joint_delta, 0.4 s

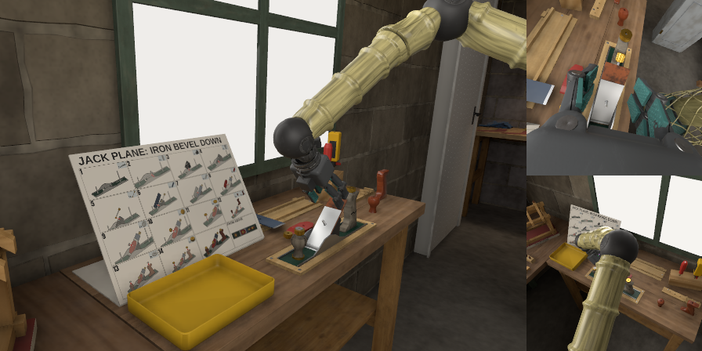R joints 118 19 34 85 -66 -95 -17, 767 -288 134, -35 -62 -70, -87 49 1, 62. Torso joints 679. Base. Camera 773 658 426, 16 -95 -26, -98 -18 3

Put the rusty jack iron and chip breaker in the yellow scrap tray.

R497514485519490524512500 B500500500
